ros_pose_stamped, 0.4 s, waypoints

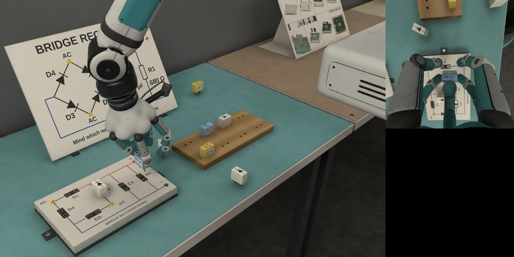R 493 314 105, 2 -26 -97, -54 81 -23, 38, tips 0 -37 146, 35 -11 147, 14 19 148, 12 -17 93, -23 -7 148. Camera -124 735 632, 62 -58 -53, -67 -74 1
pose: {position: {x: 0.4925, y: 0.3142, z: 0.1048}, orientation: {x: 0.280, y: -0.951, z: 0.129, w: 0.027}}
gripper: {position: 0.0380}
thumb: {thumb_x: 0.0000, thumb_y: -0.0367, thumb_z: 0.1463}
index: {index_x: 0.0350, index_y: -0.0113, index_z: 0.1470}
middle: {middle_x: 0.0136, middle_y: 0.0190, middle_z: 0.1482}
ring: {ring_x: 0.0123, ring_y: -0.0170, ring_z: 0.0930}
little: {little_x: -0.0229, little_y: -0.0068, little_z: 0.1485}

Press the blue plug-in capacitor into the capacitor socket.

pose: {position: {x: 0.5088, y: 0.3578, z: 0.0758}, orientation: {x: 0.316, y: -0.941, z: 0.119, w: 0.026}}
gripper: {position: 0.0232}
thumb: {thumb_x: 0.0000, thumb_y: -0.0360, thumb_z: 0.1464}
index: {index_x: 0.0356, index_y: -0.0111, index_z: 0.1470}
middle: {middle_x: 0.0023, middle_y: 0.0099, middle_z: 0.1419}
ring: {ring_x: 0.0124, ring_y: -0.0171, ring_z: 0.0930}
little: {little_x: -0.0110, little_y: 0.0006, little_z: 0.1424}
